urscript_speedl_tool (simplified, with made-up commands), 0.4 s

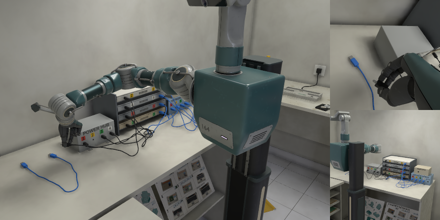R -412 533 950, -18 98 -7, 0 7 100, 7, tips 15 36 124, 23 59 125, 4 58 125, -10 43 56, -22 42 51. Base. Camera 639, 0 38 92, 100 1 0

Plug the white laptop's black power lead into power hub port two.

speedl(in_tool([-0.158, 0.065, -0.032, -0.01, 0.13, 0.91]), a=5)
rq_move(255)
set_thumb([-0.002, -0.005, 0.003])
set_index([0.000, 0.000, 0.000])
set_middle([0.000, 0.000, 0.000])
set_ring([0.000, 0.000, 0.000])
set_little([0.000, 0.000, 0.000])
set_base([0.000, 0.000, 0.000])
